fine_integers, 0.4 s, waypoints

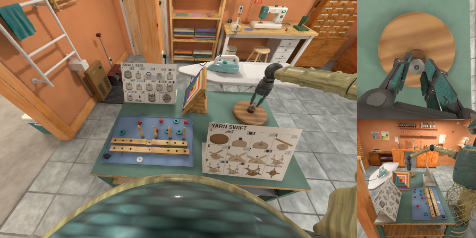R 838 -486 930, 1 -1 -100, -54 -84 0, 29. Base. Head 3 50. Camera 127 3 1564, 64 4 -77, 6 -100 0
83753,-48607,93030,30110,-8789,114,2944,0,0,0,573,8749

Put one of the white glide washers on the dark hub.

83681,-48603,91638,30114,-8790,121,1979,-3,0,4,579,8746
